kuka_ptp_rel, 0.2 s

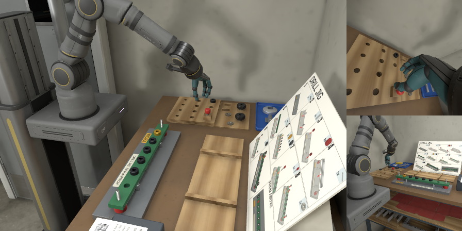R joints 3 23 12 105 43 35 -83, 501 149 97, 1 -1 -100, 53 85 0, 33, tips 13 16 104, 20 62 105, 6 63 106. Torso joints 519. Base. Camera 666 -793 534, -25 84 -48, 96 26 -4

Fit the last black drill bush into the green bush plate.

PTP_REL {A1 -7.02, A2 4.56, A3 -1.13, A4 -6.37, A5 -4.06, A6 -1.97, A7 8.37}
GRIP(33.0)
